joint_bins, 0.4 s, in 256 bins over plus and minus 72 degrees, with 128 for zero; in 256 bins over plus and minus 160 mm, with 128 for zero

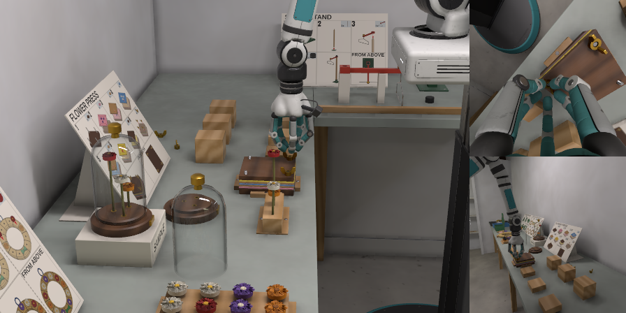R joints -12 39 128 1 13 22, 436 84 92, 0 0 -100, 98 -19 0, 22, tips 0 -19 146, 18 -6 147, 11 16 147, -11 15 147, -18 -6 147. Torso joints 864. Base. Camera 409 1856 730, 9 -93 -35, -100 -9 -1

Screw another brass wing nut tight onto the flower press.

128 128 128 128 127 46 36 128 128 128 128 128 128 128 128 128 128 128 128 128 128 128 128 128 128 128
